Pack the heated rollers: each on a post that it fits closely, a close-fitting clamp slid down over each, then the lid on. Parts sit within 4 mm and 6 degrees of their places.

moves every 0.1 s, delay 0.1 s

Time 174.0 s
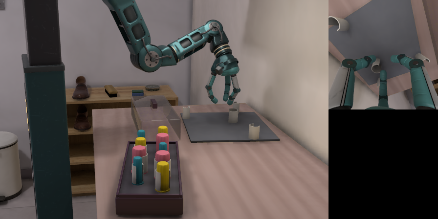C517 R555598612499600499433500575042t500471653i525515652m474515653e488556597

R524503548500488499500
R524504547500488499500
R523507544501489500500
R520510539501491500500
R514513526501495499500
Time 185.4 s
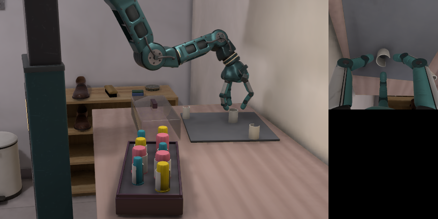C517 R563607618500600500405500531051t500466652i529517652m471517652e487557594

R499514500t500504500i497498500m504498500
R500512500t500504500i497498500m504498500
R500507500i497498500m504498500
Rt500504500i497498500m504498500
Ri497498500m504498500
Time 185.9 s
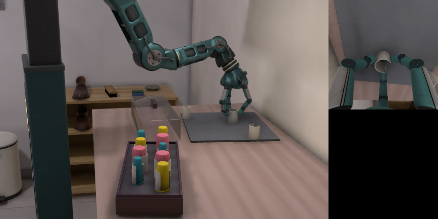C517 R563612618500600500405500531039t500472652i525514652m476514652e487557594

Rt500504500i497498500m504498500
Rt500501500i497498499m503498499
R500499500t500505498i492495497m508496497
R500493499t500509496i487493494m513493494
R498487496t500510496
R491482485500502500500m513493494
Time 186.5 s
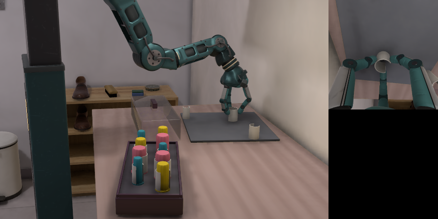C517 R562609617500600500405500531035t500474652i523513652m478513652e486558594

R483480472500505500500
R476483462500508500500
R473486457500510500500
R472489455500511501500
R473489455500511501500
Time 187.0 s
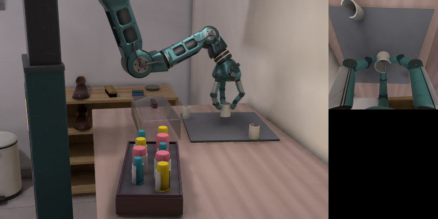C517 R550600597501600501411500545035t500474652i523513652m478513652e474563585

R473490456499511501500
R473490455499511501500
R472489455499511500500
R472489455499511500500
R472489455499511501500
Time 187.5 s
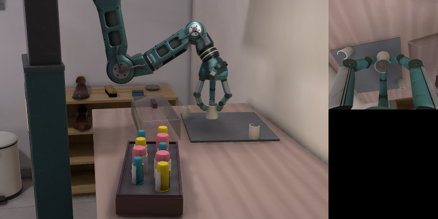C517 R536594573501600500422501562035t500474652i523513652m478513652e462565579

R472489455500511501500
R473489455500511500500
R473490455499511500500
R473490455499511501500
R473489455499511501500
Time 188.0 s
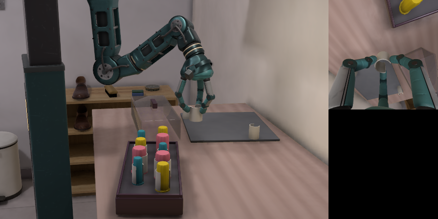C517 R521588548500600501436500577035t500474652i523513652m478513652e456566577

R473488455499511500500
R473489455499511500500
R473489455499511501500
R473489455500511501500
R474492457500511501500
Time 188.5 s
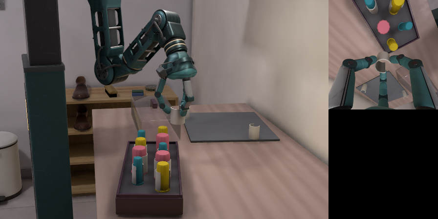C517 R506582523500600501454500589035t500474652i523513652m478513652e459565573

R477497462499509500500
R484505474499505500500
R491510486
R496508495
hold
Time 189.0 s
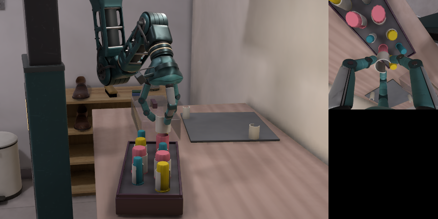C517 R499584511500600500461500592035t500474652i523513652m478513652e460565570

hold
R501503499499500501500
R500506498
R500511499
R500515500
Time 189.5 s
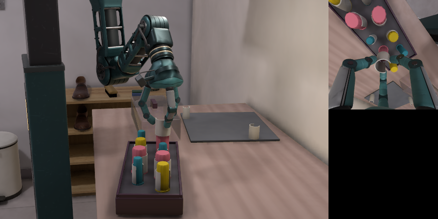C517 R499587510499600499461500592035t500474652i523513652m478513652e459565571

R500521501
R500524500
R500526500
R500524500
R500519500
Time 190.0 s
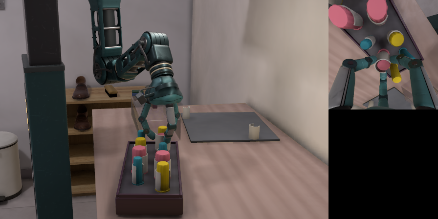C517 R499599510499600499461500592035t500474652i523513651m478513652e456566576

R500513500
R500507500
hold
hold
hold
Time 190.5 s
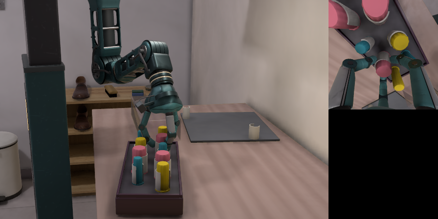C517 R499602510500600499461501592035t500474652i523513651m478513652e455566577

Ri490493496m511492495
R500501500t500504498i495496498m505496498
R500500501t500499500i500500501m500500501
Ri501500500m499500500
R500499500t500499500i501501500m499501500
R500490500t500498500i502501499m498501499
R501480501t500497500i503502500m497502500
R507470506t500497500
R516467512500499500500m496502500
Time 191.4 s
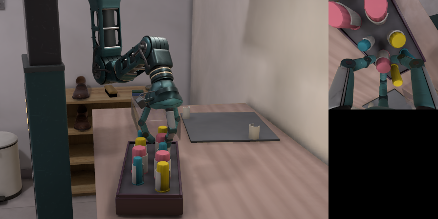C517 R499596511500600499461501592043t500470652i526515652m475514652e457565575

R528479522500494500500t500498500i502501500m497502500
R537494530501489500500
R541504535501487500500
R541508535500488500500i501501501
R541509534500488500500t500499501
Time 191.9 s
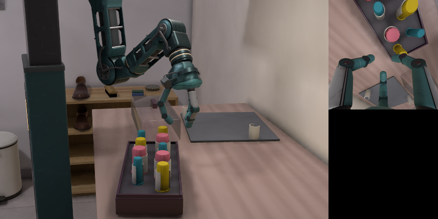C517 R517590525499600499447500585049t500468652i528516652m472516652e461565574

R541509533501487499500
R541510533501487499500
R542510534501488499500
R541510534501488500500
R541509534500487500500
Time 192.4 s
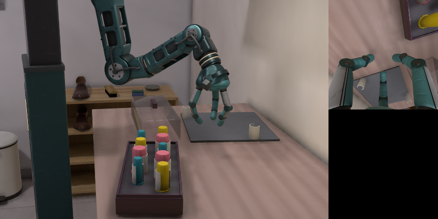C517 R539595544499600499429500571050t500467653i529517653m472516652e470564574

R541509534500487499500
R541509534501488499500
R541509534501488499500
R541509533500487499500
R539509532500488499500
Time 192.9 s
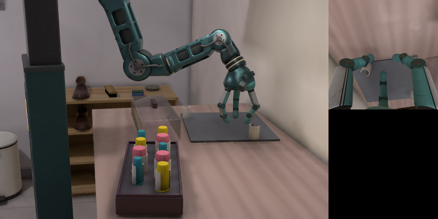C517 R561600563499600499414500552050t500467653i529517653m472516652e484560577

R534509528501490500500
R524510520501494500500
R514511511
R505507505500499499500
hold
